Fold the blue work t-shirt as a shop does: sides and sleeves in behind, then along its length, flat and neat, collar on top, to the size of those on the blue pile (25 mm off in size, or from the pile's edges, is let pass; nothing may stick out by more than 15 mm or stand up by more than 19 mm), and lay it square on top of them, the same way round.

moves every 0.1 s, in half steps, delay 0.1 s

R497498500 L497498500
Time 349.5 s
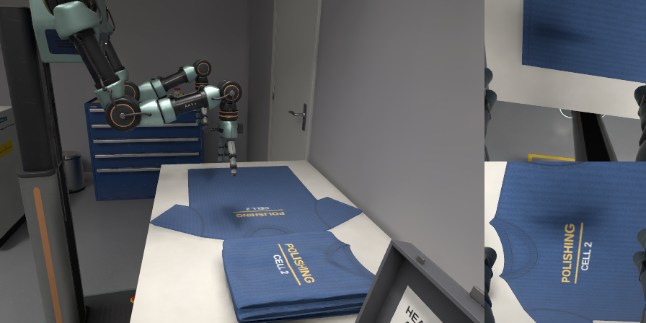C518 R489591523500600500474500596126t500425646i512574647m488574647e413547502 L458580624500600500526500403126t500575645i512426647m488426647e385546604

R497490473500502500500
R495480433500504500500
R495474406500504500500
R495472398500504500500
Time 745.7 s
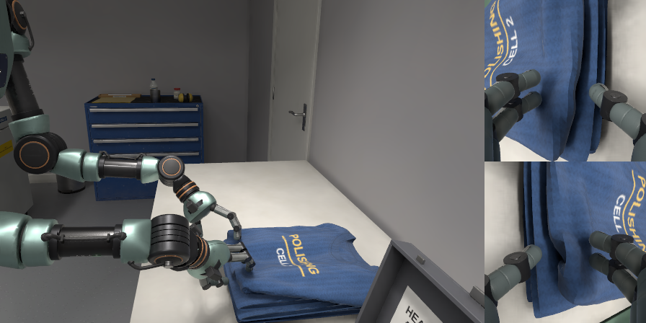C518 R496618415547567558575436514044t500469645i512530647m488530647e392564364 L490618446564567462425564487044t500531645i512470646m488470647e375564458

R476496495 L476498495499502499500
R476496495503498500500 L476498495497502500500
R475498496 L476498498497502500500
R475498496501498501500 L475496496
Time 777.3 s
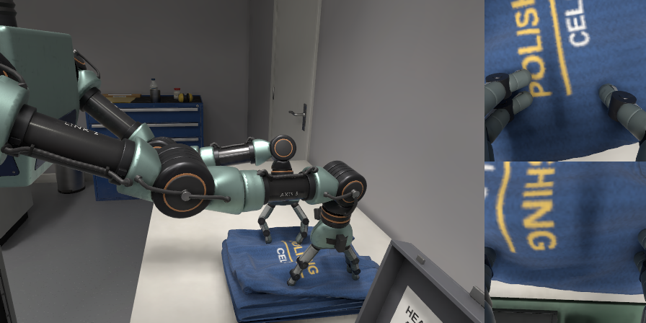C518 R546620417496599513597500525126t500425646i512574647m488574647e474552382 L528619454504594467400506507062t500540646i512461646m488461646e446569468

hold
R493500504
hold
hold
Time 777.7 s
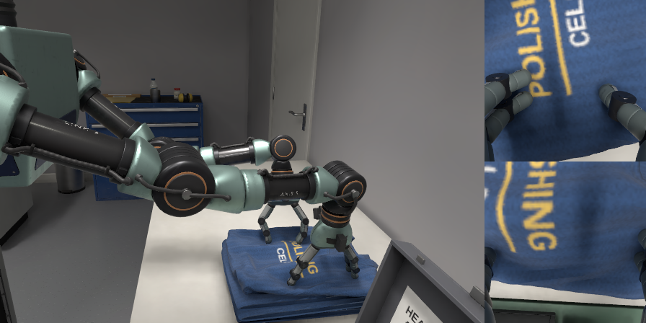C518 R546620417496599513596500527126t500425646i512574647m488574647e474551382 L528619454504594467400506507062t500540646i512461646m488461646e446569468

Lt500501499
Ri500498500
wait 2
R491496503t500500499i500498501 L497498500m500498501
R491490503 L497492500
R491480503499498501500 L497484500t500500501
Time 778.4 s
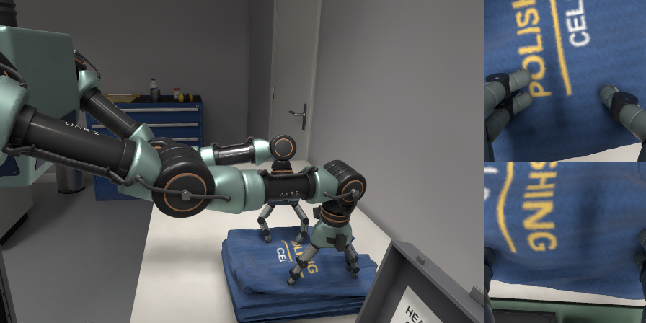C518 R545620417496599513596500527126t500425645i512574646m488574647e473552382 L528618454504594467400506507062t500541645i512461646m488461647e446569468

R493470501t500499500 L497474500
R494462500 L497464500
R496458498i500501500 L496462498m500500499
R496470498 L497474497m500501499
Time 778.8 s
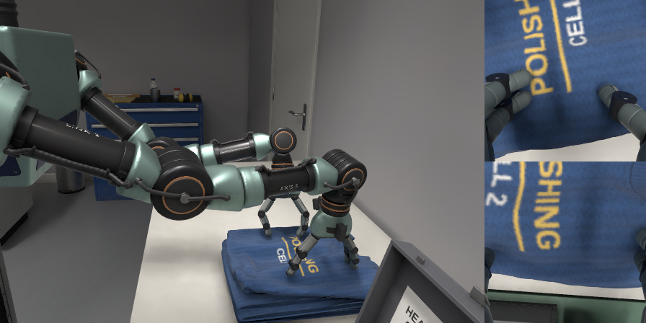C518 R545614418495599513596501528126t500424645i512572647m488574647e472553383 L528613454504594467400506506063t500541646i512461646m488460647e447568467

hold
hold
hold
hold
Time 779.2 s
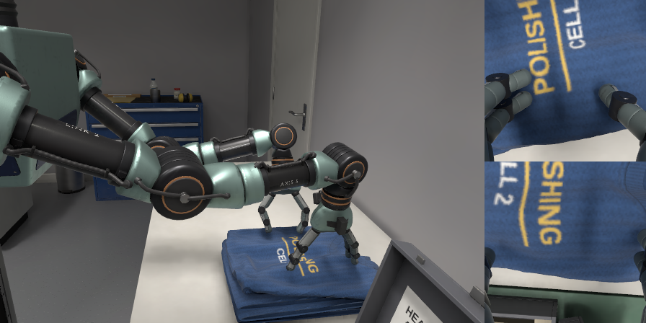C518 R545611418495599513596501528126t500424645i512574647m488574647e472553383 L528611454504594467400506506062t500541646i512461646m488461647e447568467

L497496500
Lt500502500i500498501m500498500
R496486496503510500500 L500488506500490500500t500510500i500489501m500490500
R495472491507522499500 L505474514499474501500t500518500i500481500m500482500
R492464488510530499500 L506466519497464503500t500525500i500477500m500476500
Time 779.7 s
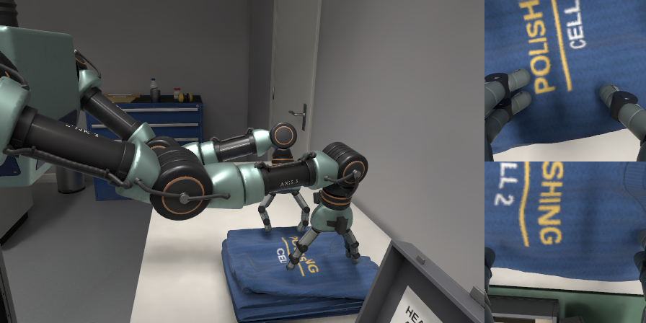C518 R545611418495599514597501525126t500424645i512574647m488574647e472554383 L528610454504594467400506504068t500543646i512458647m488458647e447568467

R490464490510532499500 L505464517497462503500t500526499i500474499m500478500
R493464490510532499500 L507464516496464501500t500518499m500486500
R495466491510530499500 L507464516496464501500t500508499m500490499
R496466490508532500500 L507464516497462503500t500502500
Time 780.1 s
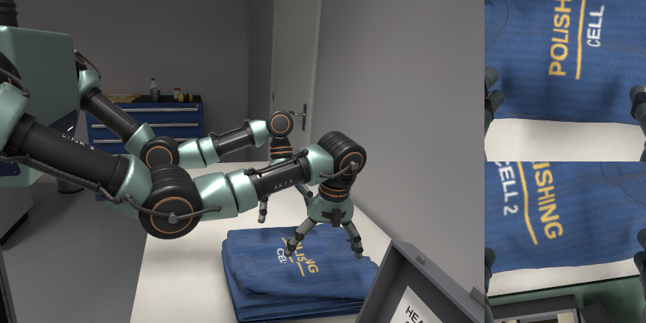C518 R544603416501598521600499502126t500424645i512574647m488574647e468561380 L530603458512594467403504476126t500573645i512428647m488431647e446569469

R496466490508532500500 L505466514499464501500m500497500
R496464490510532499500 L505466514499464501500
R497466491510530499500 L505466514497464503500
R497464491510532499500 L505464514496462501500
